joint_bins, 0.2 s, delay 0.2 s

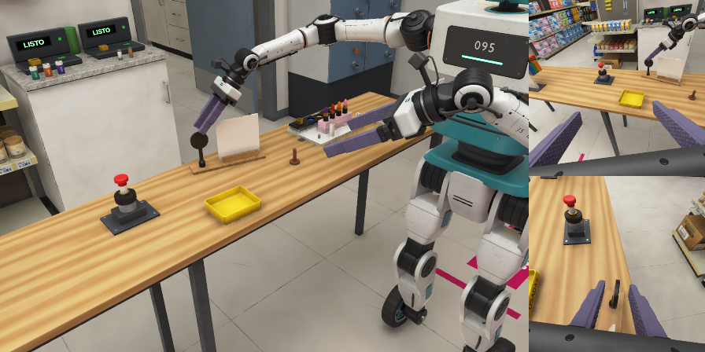R joints 52 81 -60 73 -100 39 11, 562 -659 952, 64 -19 -74, -28 -96 0, 43. L joints 64 23 -46 93 78 -63 165, 574 -57 1130, 32 -80 -50, -93 -37 0, 128. Torso joints 403. Base. Camera 1216 485 1531, -53 -67 -51, -77 64 -4

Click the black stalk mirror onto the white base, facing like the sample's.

126 122 127 121 129 124 125 85 128 128 128 128 128 128 128 255 128 128 128 128
